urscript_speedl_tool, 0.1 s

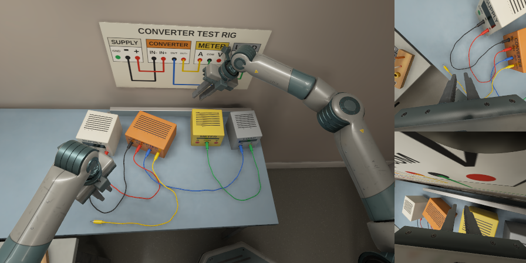R 84 762 625, -48 87 7, 88 47 8, 23. L -214 774 222, 0 100 1, 52 0 86, 23. Base. Camera 931, 9 85 51, 99 -10 0

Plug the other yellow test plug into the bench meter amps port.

speedl(in_tool([0.000, 0.000, 0.000, 0.00, 0.00, 0.00]), a=5) # right
rq_move(209) # right
speedl(in_tool([0.029, -0.111, 0.077, 0.00, 0.01, -0.74]), a=5) # left
rq_move(209) # left
set_base([0.000, 0.000, 0.00])
